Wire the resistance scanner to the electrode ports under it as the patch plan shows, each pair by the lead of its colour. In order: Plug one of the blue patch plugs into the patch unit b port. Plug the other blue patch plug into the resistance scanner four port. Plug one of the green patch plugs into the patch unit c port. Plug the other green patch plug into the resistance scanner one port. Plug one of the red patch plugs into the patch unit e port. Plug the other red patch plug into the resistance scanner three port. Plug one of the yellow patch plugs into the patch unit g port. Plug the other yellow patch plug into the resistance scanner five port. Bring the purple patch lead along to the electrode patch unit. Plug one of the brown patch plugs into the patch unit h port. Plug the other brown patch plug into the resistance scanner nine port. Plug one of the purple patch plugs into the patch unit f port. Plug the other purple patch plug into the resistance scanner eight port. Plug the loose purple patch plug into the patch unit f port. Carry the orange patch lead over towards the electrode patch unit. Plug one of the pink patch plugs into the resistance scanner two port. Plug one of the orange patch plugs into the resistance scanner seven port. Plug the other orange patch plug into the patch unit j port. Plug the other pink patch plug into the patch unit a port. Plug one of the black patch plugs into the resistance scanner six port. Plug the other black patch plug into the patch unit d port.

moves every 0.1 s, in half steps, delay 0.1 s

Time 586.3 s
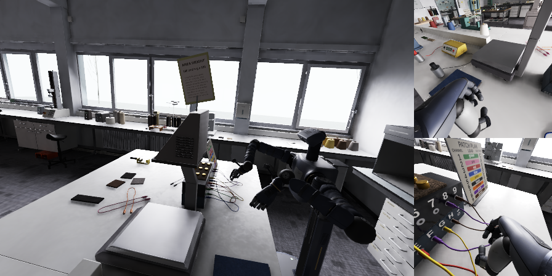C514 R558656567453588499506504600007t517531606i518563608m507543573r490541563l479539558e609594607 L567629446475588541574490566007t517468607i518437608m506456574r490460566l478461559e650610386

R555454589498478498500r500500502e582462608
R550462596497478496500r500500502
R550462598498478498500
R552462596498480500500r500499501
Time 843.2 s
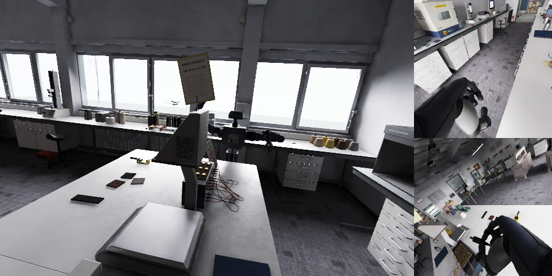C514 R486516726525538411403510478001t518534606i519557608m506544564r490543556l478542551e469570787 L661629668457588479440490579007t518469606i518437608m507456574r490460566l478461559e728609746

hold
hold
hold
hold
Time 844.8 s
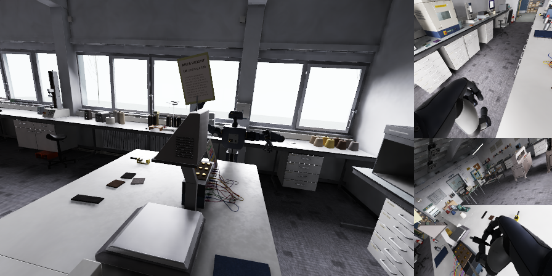C514 R485516726525538411403510478001t518534606i519557608m506544564r490543556l478542551e469570787 L660629668457588479440490579007t518469606i518437608m507456574r490460566l478461559e728609746

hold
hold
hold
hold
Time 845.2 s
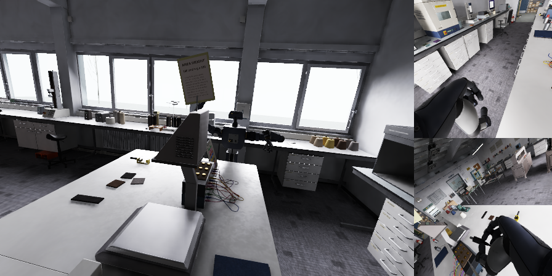C514 R485516726525538411403510478001t518534606i519557608m506544564r490543556l478542551e469570787 L660629668457588479440490579007t518469606i518437608m507456574r490460566l478461559e728609746

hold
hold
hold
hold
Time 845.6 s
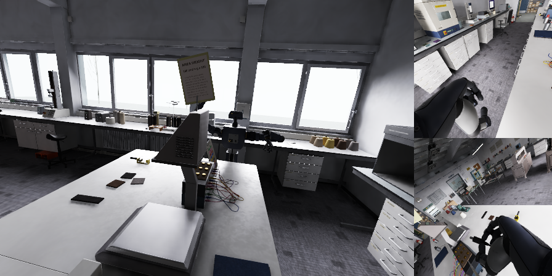C514 R485516726525538411403510478001t518534606i519557608m506544564r490543556l478542551e469570787 L660629668457588479440490579007t518469606i518437608m507456574r490460566l478461559e728609746

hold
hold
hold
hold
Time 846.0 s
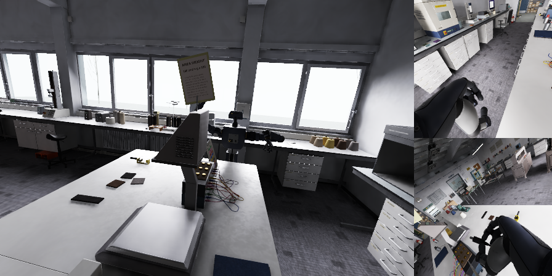C514 R485516726525538411403510478001t518534606i519557608m506544564r490543556l478542551e469570787 L660629668457588479440490579007t518469606i518437608m507456574r490460566l478461559e728609746

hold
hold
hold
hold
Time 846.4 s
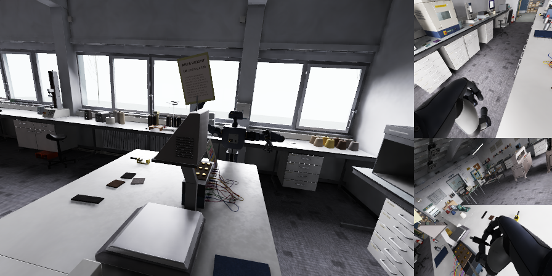C514 R485516726525538411403510478001t518534606i519557608m506544564r490543556l478542551e469570787 L660629668457588479440490579007t518469606i518437608m507456574r490460566l478461559e728609746

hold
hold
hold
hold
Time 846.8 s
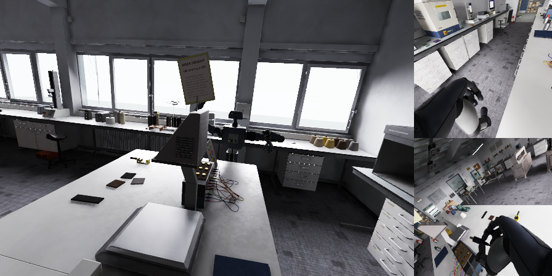C514 R485516726525538411403510478001t518534606i519557608m506544564r490543556l478542551e469570787 L660629668457588479440490579007t518469606i518437608m507456574r490460566l478461559e728609746

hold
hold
B497500503
B490500511
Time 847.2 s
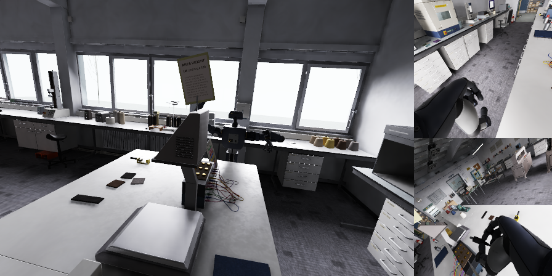C514 R486516726525538411403510477001t518534606i519557608m506544564r490543556l478542551e469570787 L661629668457588479440490579007t518469606i518437608m507456574r490460566l478461559e728609746

B479500524
B467499537
L506496511 B457498549
R506496513 B449497557
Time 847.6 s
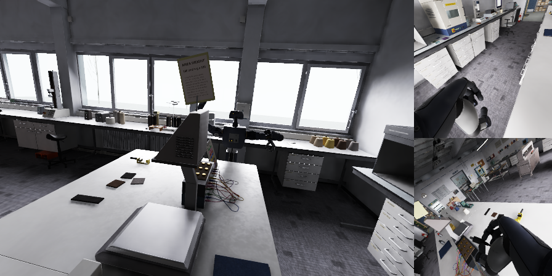C514 R494517726532538413405510470001t518534606i519557608m506544564r490543556l478542551e472570787 L673629684459588476434490574007t518469606i518437608m507456574r490460566l478461559e733609762

L503498508 B442497563
R498500502 B438496567
R496500502 B435496571
B434496572
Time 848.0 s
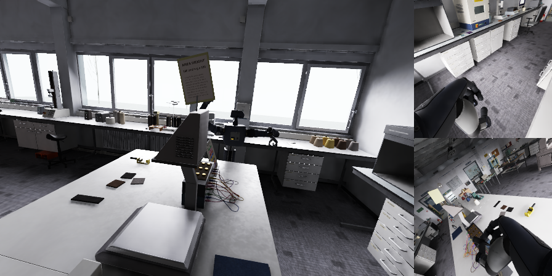C514 R514516733549538421413510451001t518534606i519557608m506544564r490543556l478542551e480570788 L698629727465588468420490560007t518469606i518437608m507456574r490460566l478461559e741609813

L500498502 B435496570
B439496567
B445497560
L497500495 B452497551
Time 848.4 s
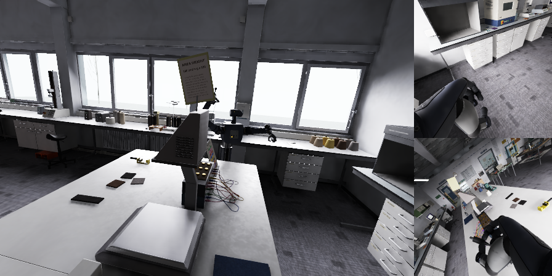C514 R531516744562538432424510436001t518534606i519557608m506544564r490543556l478542551e489570791 L714629772471588461411490544007t518469606i518437608m507456574r490460566l478461559e738610871

B461498542
R498502493 L498502493 B471499530
B483499517
R499502491 L499502491 B494499508
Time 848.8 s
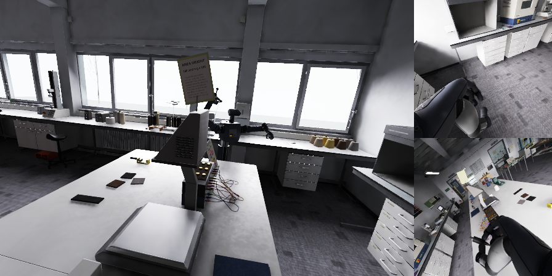C514 R542516754571538441433510426001t518534606i519557608m506544564r490543556l478542551e493570793 L718629807477588458405490531007t518469606i518437608m507456574r490460566l478461559e730609906

R500504489 L500502489 B506499509
B518500519
L504504495 B529500534
B539501546
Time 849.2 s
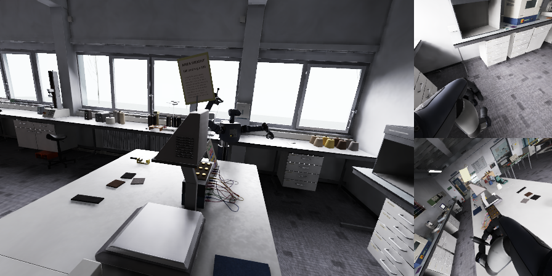C514 R547516748574537444436510424001t518534606i519557608m506544564r490543556l478542551e497570789 L722628807479588457404491527007t518469606i518437608m507456574r490460566l478461559e730609909

R511500494 B548502556
L505502498 B555503564
R507500495 B560504569
B564504573
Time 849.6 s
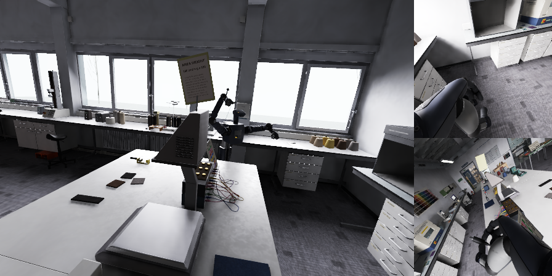C514 R581516723582538457450510414001t518534606i519557608m506544564r490543556l478542551e521570757 L743629811487588454401490510007t518469606i518437608m507456574r490460566l478461559e732609912

B566504574
L503502503 B565505574
B562504571
B557504563
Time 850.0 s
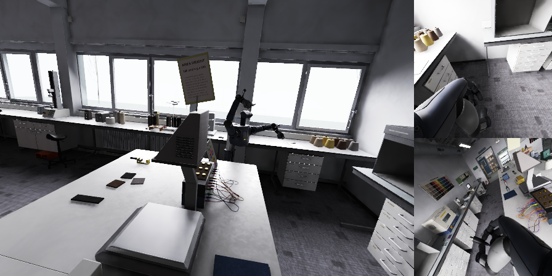C514 R630516698589538477471510405001t518534606i519557608m506544564r490543556l478542551e563570720 L768629821497588452401490488007t518469606i518437608m507456574r490460566l478461559e734609918

B551503556
B542503547
B532502534
R491498504 L494496502 B521501521
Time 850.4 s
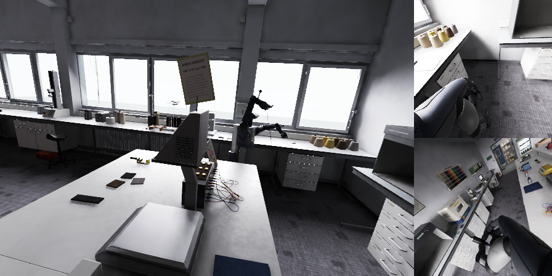C514 R665516689592538490485510402001t518534606i519557608m506544564r490543556l478542551e601569697 L783629831504588452404490474007t518469606i518437608m507456574r490460566l478461559e735609922

L493496500 B510501508
R485498502 B504501501
B505501497
B509501494
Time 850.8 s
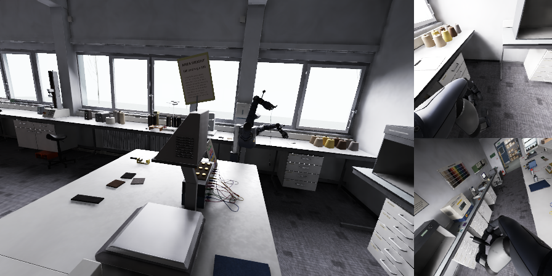C514 R674516688592538493489510401001t518534606i519557608m506544564r490543556l478542551e611570693 L787629833506588452405490470007t518469606i518437608m507456574r490460566l478461559e737609923

B514501490
B519501487
L505502497 B523500484
B527500480
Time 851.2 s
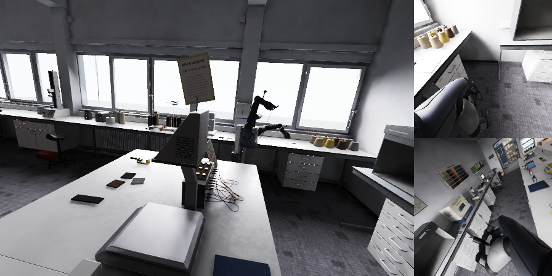C514 R677516683592538491486510401001t518534606i519557608m506544564r490543556l478542551e613570690 L793629826505588452404490472007t518469606i518437608m507456574r490460566l478461559e743609918

R496500501 B531500478
L500500497 B536500476
R503500498 B540499473
B543499470
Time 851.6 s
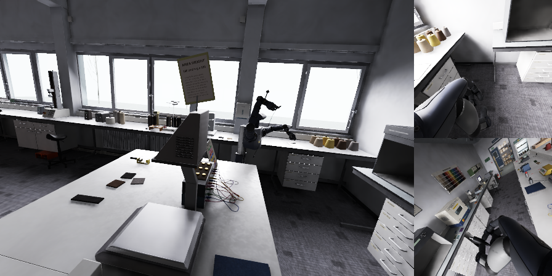C514 R679516674592538486480510402001t518534606i519557608m506544564r490543556l478542551e617570685 L805629809502588452403490478007t518469606i518437608m507456574r490460566l478461559e760609904

B547499469
B551499467
B554498464
B557498462
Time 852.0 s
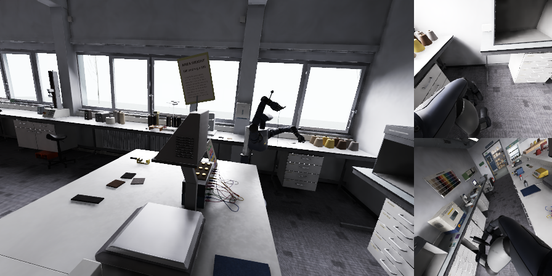C514 R684516659590538478472510405001t518534606i519557608m506544564r490543556l478542551e623570676 L821629782498588452401490487007t518469606i518437608m507456574r490460566l478461559e784609882

L500500497 B560497462
B562497461
B564497460
B567497460
